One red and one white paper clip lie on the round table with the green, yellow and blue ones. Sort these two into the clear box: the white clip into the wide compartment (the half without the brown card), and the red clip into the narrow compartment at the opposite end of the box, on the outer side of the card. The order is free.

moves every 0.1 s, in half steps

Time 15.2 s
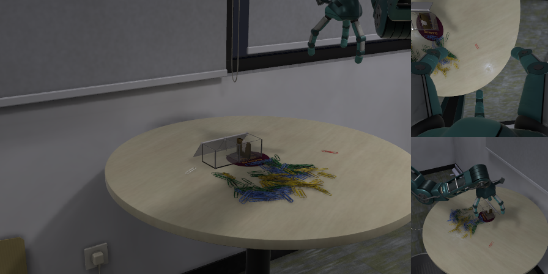C519 R590556592499598520600500506126t500429653i562536653m438536653e603528522

R504512485518506502500t500505500i491495500m509495500
R504508488511504502500t500505500i491495500m509495500
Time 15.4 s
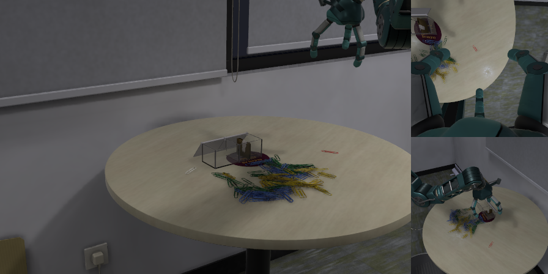C519 R591557591499596527600501503114t500432653i556532653m444532653e603532517

R503506490506504501500t500507500i491495500m509495500
R502504496503502500500t500508500i491495500m509495500
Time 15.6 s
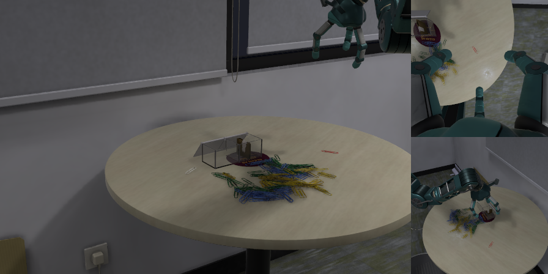C519 R591557590499596529600501502104t500436653i551529653m449529653e603533515

Rt500508500i490494500m510494500
Rt500508499i490494499m510494499
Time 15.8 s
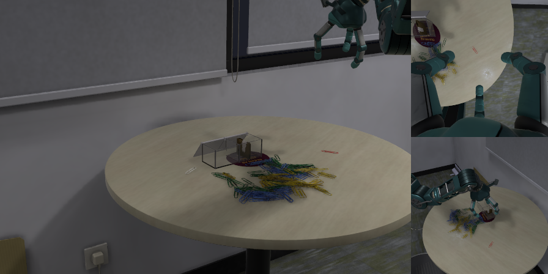C519 R591558589498595530600501502092t500441653i545526653m455526653e603534515

Rt500508500i490494495m510494495
Rt500508500i490494490m510494490
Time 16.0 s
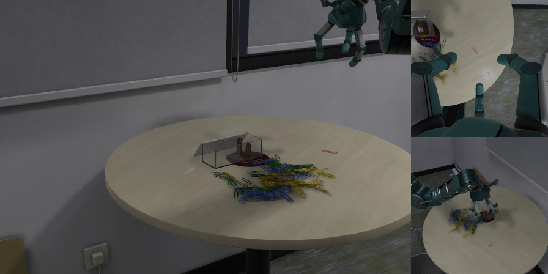C519 R591558589498595530600501502079t500446652i539522651m461522651e603534515

R500504500t500509500i489494485m511494485
R500512500t500512494i490494489m510494489e500514500
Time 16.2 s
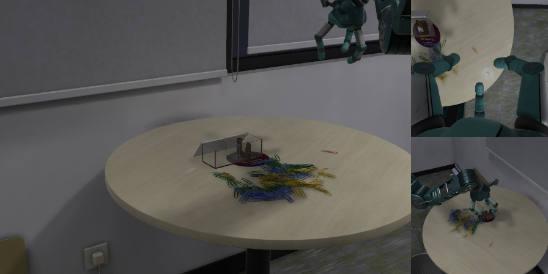C519 R591558589498595530600501502064t500451653i531518643m469518643e603534515

R499524498t500512490i491495493m509495493e500526500
R499532498t500511487i497498498m503498498e500534500
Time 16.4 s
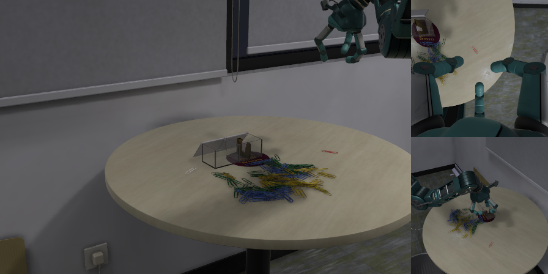C519 R591561589498595530600501502050t500460647i526515637m474515637e603536514

R498538501t500511489i496498499m504498499e499538498
R500548500t500509494i497498500m503498500e500542497
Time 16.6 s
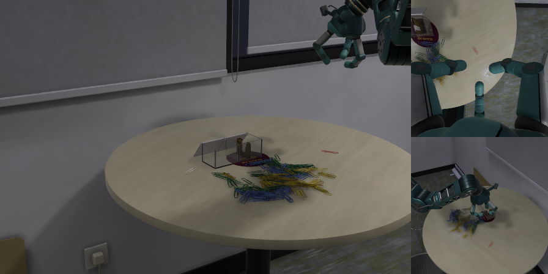C519 R591565589498595530600501502042t500467639i524514637m476514637e603540514

R500550500t500507497e499544496
R500548500t500505499e500544497
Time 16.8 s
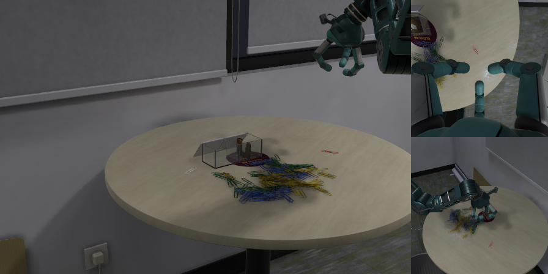C519 R591570589498595530600501502036t500472637i522513637m478513637e603545514

R500542500t500496502i496498498m504498498e500542500
R500542500t500501499i490494494m510494494e500542500
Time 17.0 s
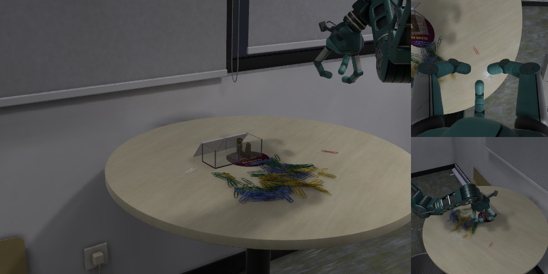C519 R591575589498595530600501502033t500473637i521512636m479512636e603550514

R500542500t500502499i501500500m499500500e500542500
R500540500i503502502m497502502e500542500
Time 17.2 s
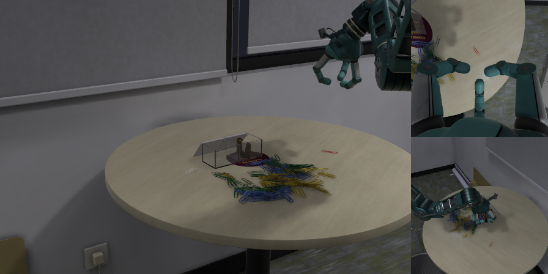C519 R591580589498595530600501502025t500473636i516509633m484509633e603554514

R500540500t500502500e500542500
R500538500e500542500
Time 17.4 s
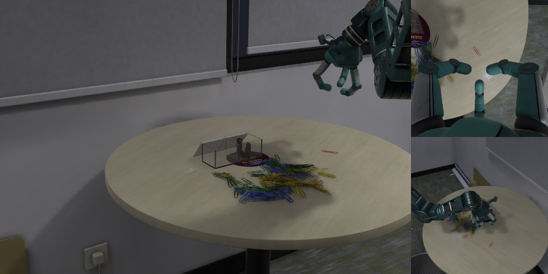C519 R591584589498595530600501502031t500475636i520512636m480512636e603559514

R500540500e500542500
R500542500e500542500
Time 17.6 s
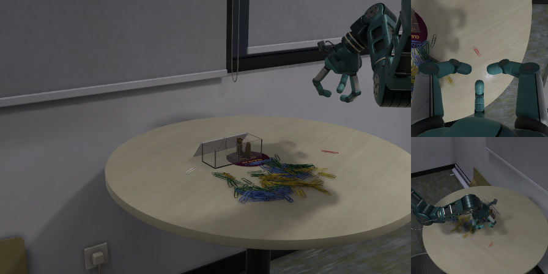C519 R591589589498595530600501502032t500475636i521512637m479512637e603563514

R500542500e500542500
R500542500e500542500
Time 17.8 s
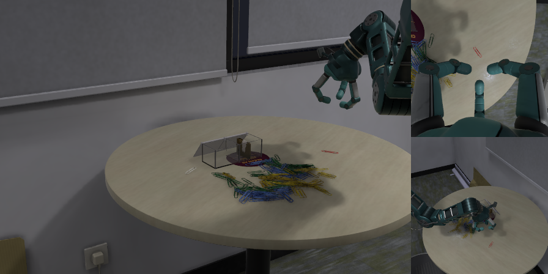C519 R591593589498595530600501502032t500475636i521512637m479512637e603568514

R500542500e500542500
R500542500e500542500
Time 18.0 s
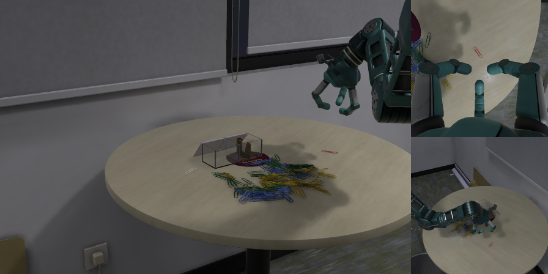C519 R591598589498595530600501502032t500475636i521512637m479512637e603573514

R500540500e500542500
R500540500e500542500
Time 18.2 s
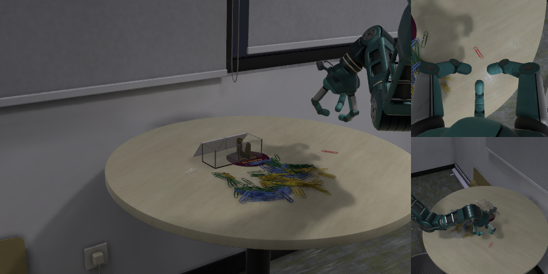C519 R591602589498595530600501502032t500475636i521512637m479512637e603577514

R500542500e500542500
R500542500e499542498
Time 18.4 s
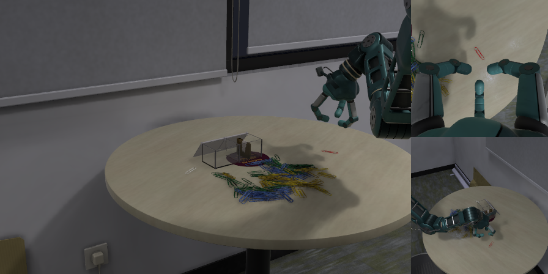C519 R591607589498595530600501502032t500475636i521512637m479512637e603582514

R500540500e500542500
R500540500e500542500
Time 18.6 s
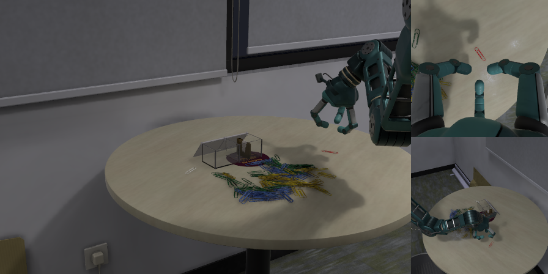C519 R591611589499595530600501502032t500475636i521512637m479512637e603586514

R500534500e501540502
R500526500e501538504
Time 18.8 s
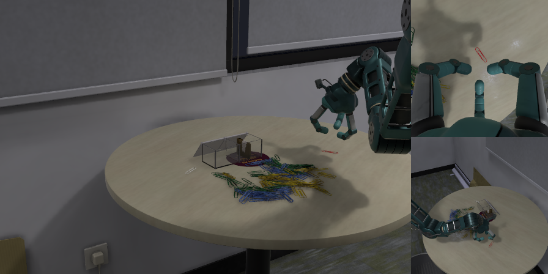C519 R591615589498595530600501502032t500475636i521512637m479512637e603591514

R500518500e500526503
hold
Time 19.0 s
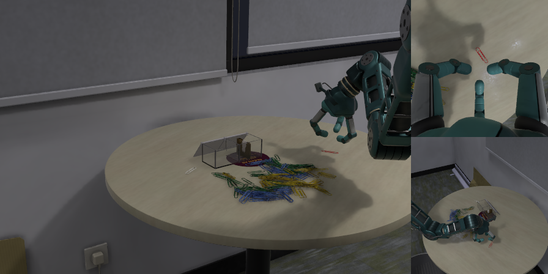C519 R591617589499595530600501502032t500475636i521512637m479512637e603594515

hold
hold
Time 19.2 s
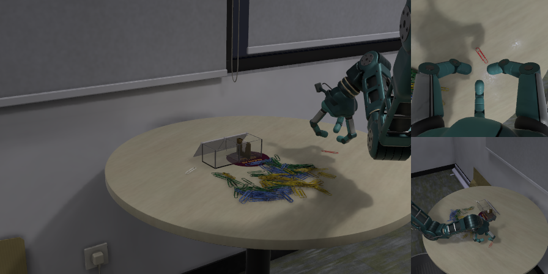C519 R591617590498595530600501502032t500475636i521512637m479512637e603594515

hold
R499516508490500500500
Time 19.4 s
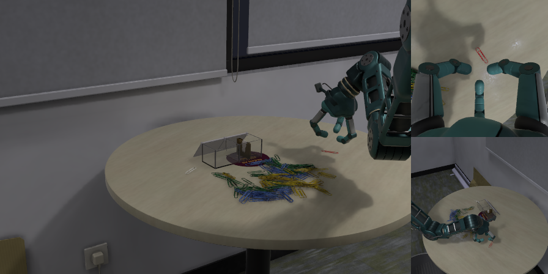C519 R591617589499595530600501502032t500475636i521512637m479512637e603594515

R498530518477500499500
R498536526470500499500
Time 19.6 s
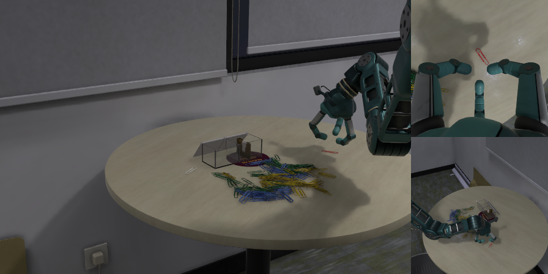C519 R591621591499598522600501502032t500475636i521512637m479512637e603591518

R498540528470500499500
R499538523473500500500
